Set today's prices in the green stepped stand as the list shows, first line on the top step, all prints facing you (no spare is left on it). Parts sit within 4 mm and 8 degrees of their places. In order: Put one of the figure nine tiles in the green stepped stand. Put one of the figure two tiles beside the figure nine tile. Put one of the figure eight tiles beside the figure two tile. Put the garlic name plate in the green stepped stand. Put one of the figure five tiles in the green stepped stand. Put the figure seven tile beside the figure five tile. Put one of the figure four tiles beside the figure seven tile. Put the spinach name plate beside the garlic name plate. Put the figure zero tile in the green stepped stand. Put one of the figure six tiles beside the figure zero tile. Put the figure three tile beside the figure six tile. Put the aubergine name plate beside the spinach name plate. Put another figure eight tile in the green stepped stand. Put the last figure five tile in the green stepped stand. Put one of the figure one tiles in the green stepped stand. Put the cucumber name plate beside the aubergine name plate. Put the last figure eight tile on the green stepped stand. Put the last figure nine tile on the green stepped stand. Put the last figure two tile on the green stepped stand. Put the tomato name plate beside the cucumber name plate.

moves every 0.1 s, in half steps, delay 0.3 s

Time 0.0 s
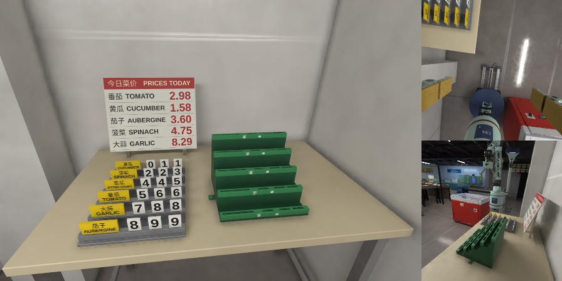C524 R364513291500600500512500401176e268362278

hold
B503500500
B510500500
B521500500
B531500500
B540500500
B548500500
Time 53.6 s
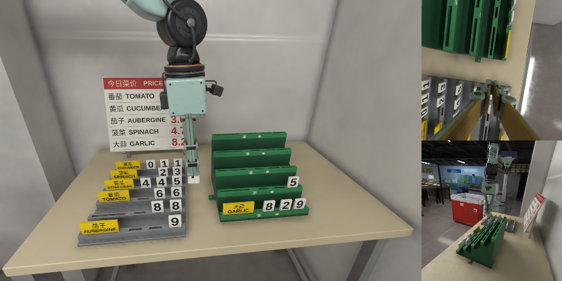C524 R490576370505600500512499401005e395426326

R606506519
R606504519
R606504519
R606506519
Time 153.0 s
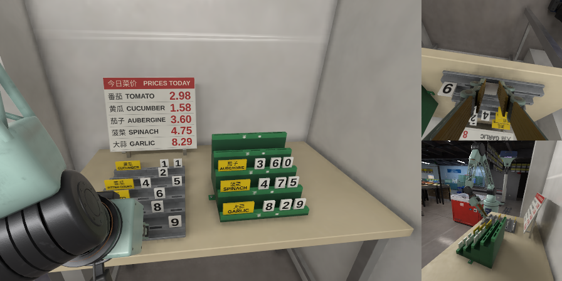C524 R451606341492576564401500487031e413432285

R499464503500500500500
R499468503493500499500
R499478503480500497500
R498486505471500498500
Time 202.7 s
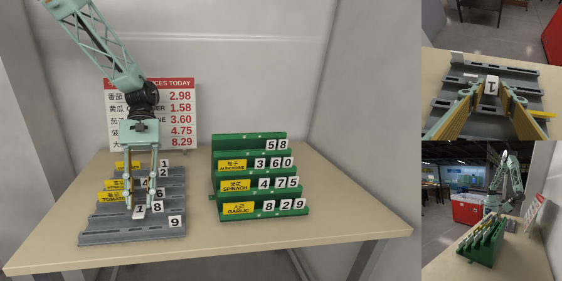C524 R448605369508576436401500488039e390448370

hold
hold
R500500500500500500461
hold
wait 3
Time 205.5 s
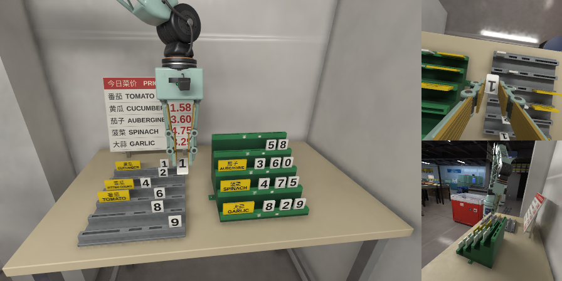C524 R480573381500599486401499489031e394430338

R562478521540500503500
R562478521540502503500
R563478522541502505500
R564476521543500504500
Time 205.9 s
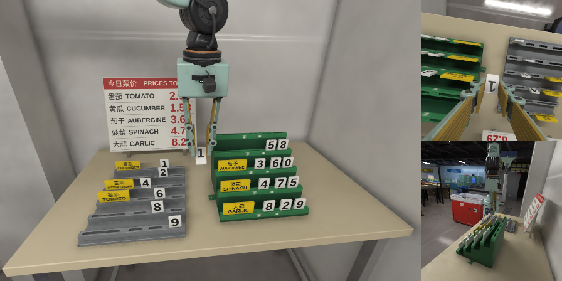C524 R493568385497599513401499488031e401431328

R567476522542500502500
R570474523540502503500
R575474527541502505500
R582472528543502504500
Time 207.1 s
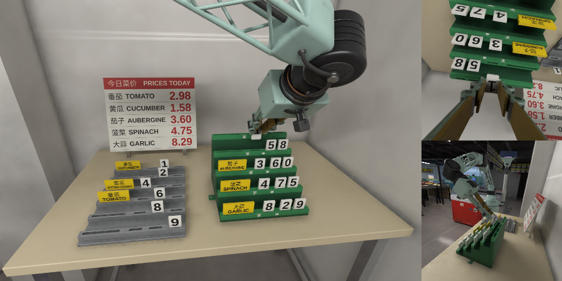C524 R538560401489565575401499486031e438466312

hold
hold
R500504500
R500508500
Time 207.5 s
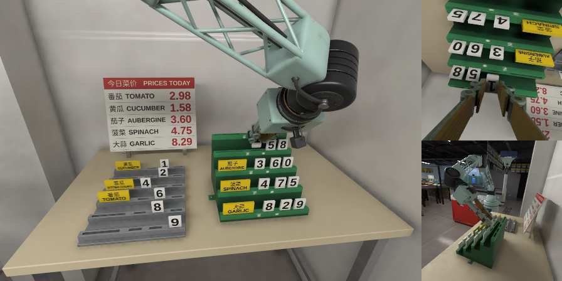C524 R538566401491564576401500488031e439467312

R500510500501500502500
R499510498
R499510498
R500510500
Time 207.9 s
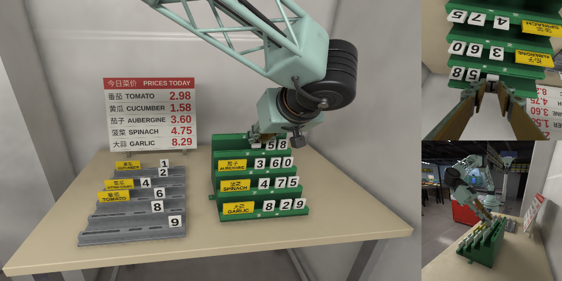C524 R538567401491565576401500488031e439468312

R500512500
R500512500
R500512500
R500512500
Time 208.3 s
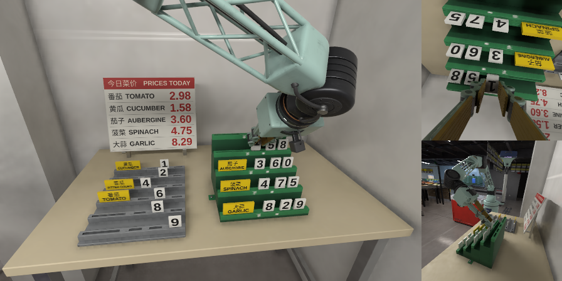C524 R538569401491564576401499488031e440469312

R500510500
R500510500
R500508500
R500506500
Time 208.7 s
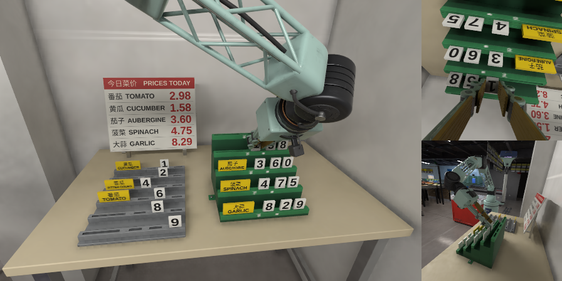C524 R538572401491564576401499488031e440470312

R500506500500500500510
R500504500500500500508
hold
hold
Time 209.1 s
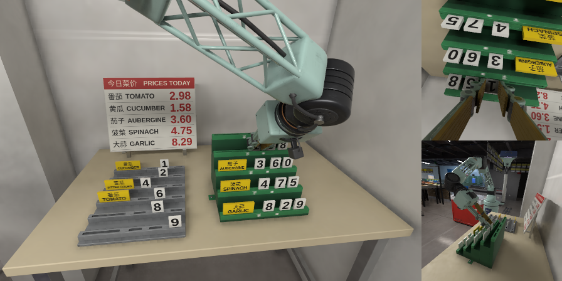C524 R538573401491564576401500488031e441471312

hold
hold
R500480500
R499456498
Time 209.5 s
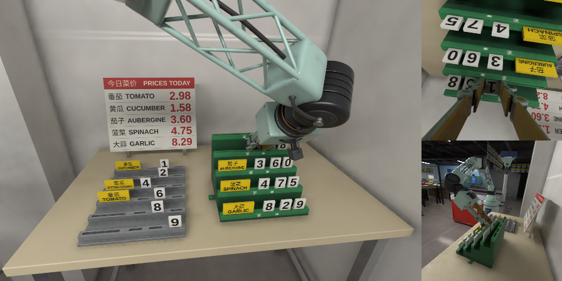C524 R538574401491564576401500488039e441471312

R495428498498498497500
R485418502495494491483
R452434504490488485500
R419466506487484480500
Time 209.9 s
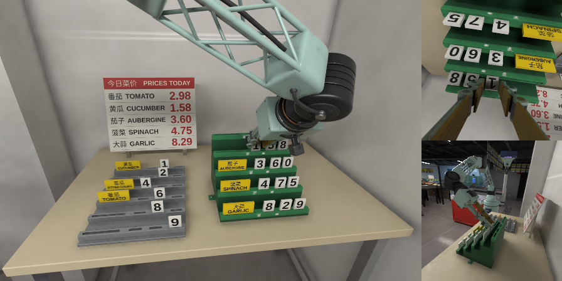C524 R538569401491564576401500488039e440469312

R402498509485480476500
R403518506483478477500
R410528507481476478500
R413526507479474479500
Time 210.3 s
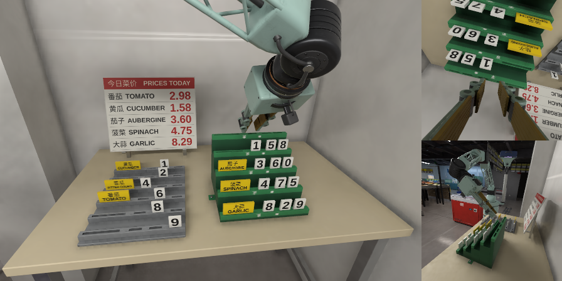C524 R528556401493568573402510481027e428453313

R418522509479474479500
R423524510479472479500
R426522511478472480500
R427522513479472482500
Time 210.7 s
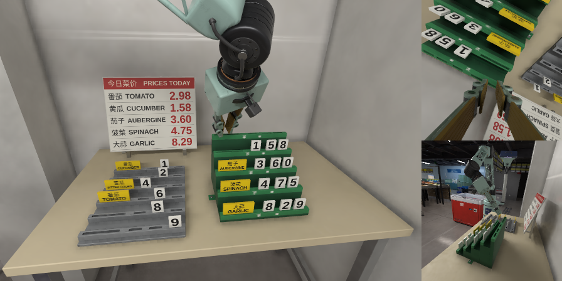C524 R508561403496577564410525464022e413438317

R427520513480472484500
R430522514480472484500
R430520514480472484500
R431520515481472486500
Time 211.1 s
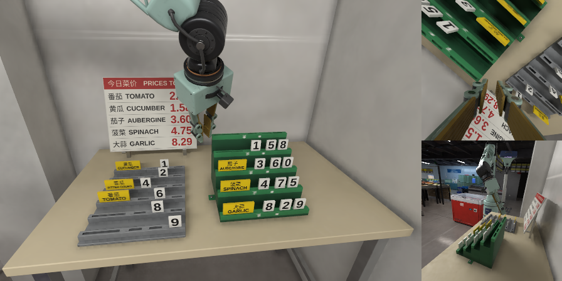C524 R491566405498585553425533443022e401430322

R429520516479472487500
R429522516479472487500
R429522516480470488500
R426522516481470490500
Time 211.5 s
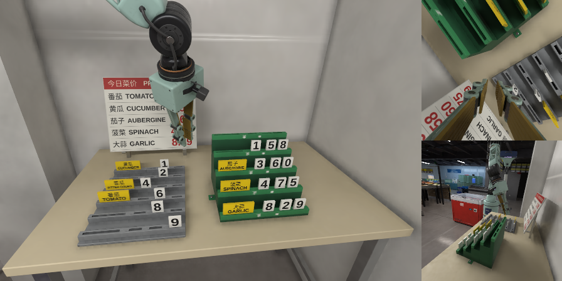C524 R476570408500591541443533425022e391424328

R425522517481470490500
R423522518479470491500
R420524517479470491500
R417526519480470493500
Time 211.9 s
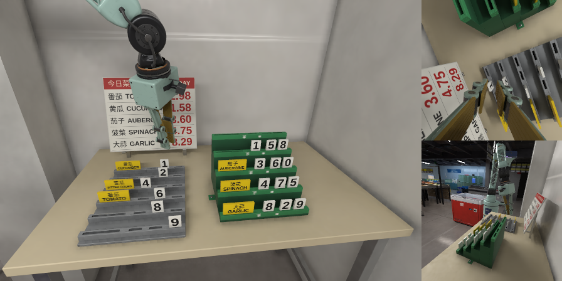C524 R460575412502596528465527410022e382421335

R409526521481470495500
R405532523479470496500
R410542520480474497500
R420554517484478500500
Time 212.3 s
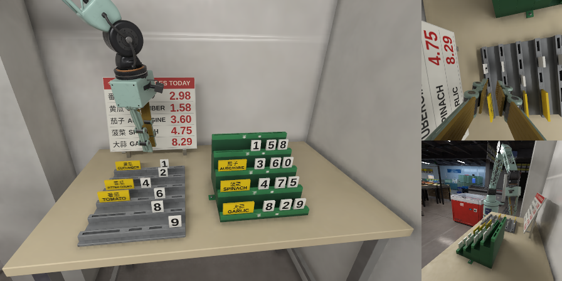C524 R442581415505599515488515402022e372420343

R449562512491486500500
R478562505497494502500
R496552500499498503500
R500532500
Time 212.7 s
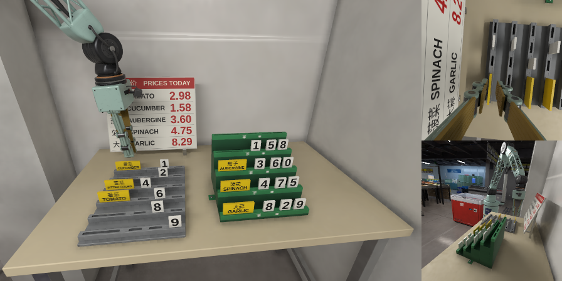C524 R423590420507600502509502400022e364421354

R502514499
hold
hold
hold
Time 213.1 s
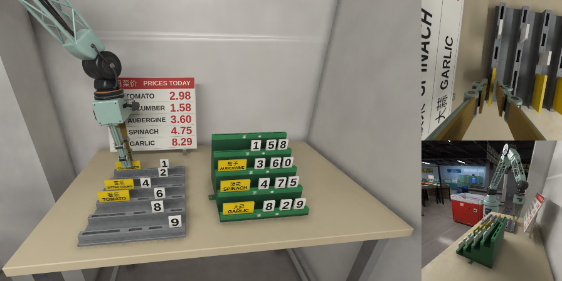C524 R420601421507600500512499401022e367426361

R500500500500500500478
hold
hold
hold
hold
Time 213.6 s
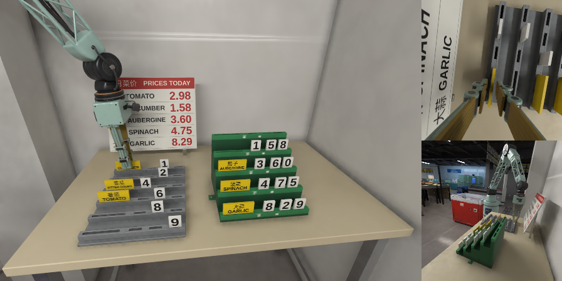C524 R420601420507600501512500401022e367427361

hold
R500496500
R500478500
R500456500
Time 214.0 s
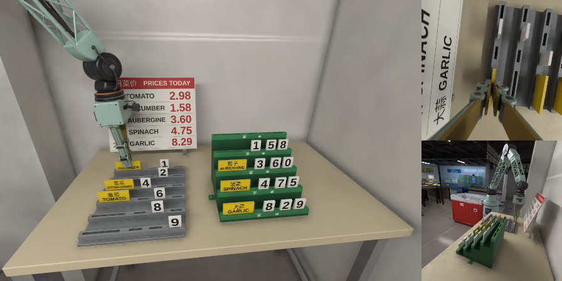C524 R420601420507600501512500401005e367427361

R500430500
R508414498
R530408492
R556418490
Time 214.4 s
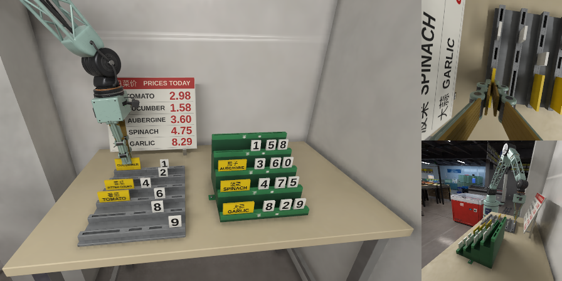C524 R420597420507600501512500401005e365424358

R581442485
R599464480
R606478478
R606480478
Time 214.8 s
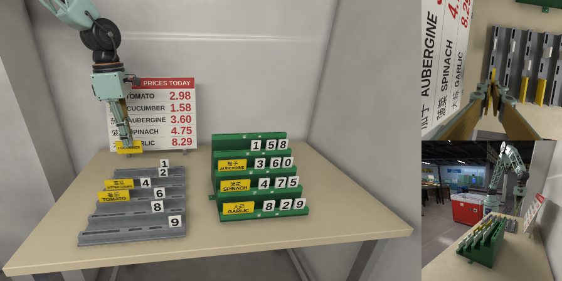C524 R426578419507600501512500401005e362418349

R606480478
R606480478
R606482478
R606482478
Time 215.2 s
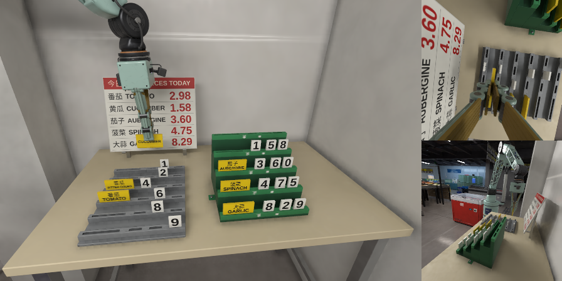C524 R448570415505600501512500401005e372421346

R609482478
R607482479
R607482482
R607482482
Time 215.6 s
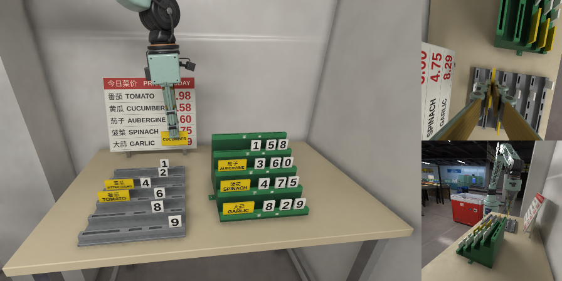C524 R471566410505600501512500401005e384427344

R606484485
R604490486
R585508489
R564524492
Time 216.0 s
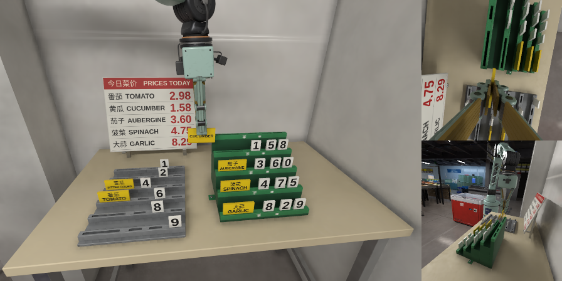C524 R494561406505600501512500401005e398436344

R537530496
R514528497
R503516498
hold
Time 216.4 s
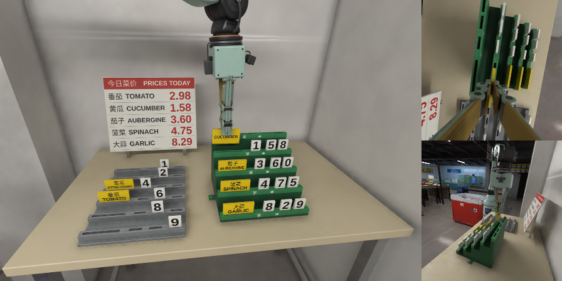C524 R513561403505600501512500401005e410447344

hold
R500502500
R500506500
R500510500
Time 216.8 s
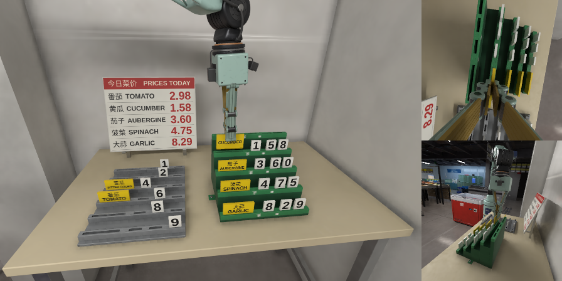C524 R515565403507600501512500401005e411448344

R500512500
R500512500
R500512500
R500512500
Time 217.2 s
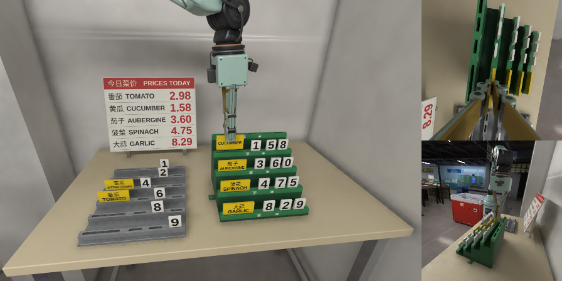C524 R515566403507600501512500401005e411449344

R500512500
R500510500
R500510500
R500510500
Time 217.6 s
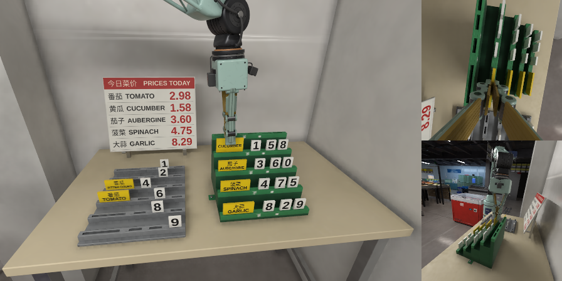C524 R515569403507600501512500401005e412449345

R500508500
R500504500500500500516
hold
hold
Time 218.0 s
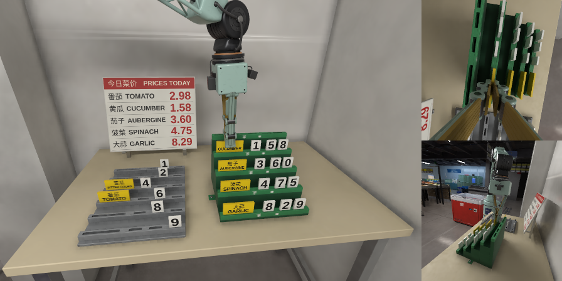C524 R515571403507600501512500401005e412450345

hold
hold
hold
hold
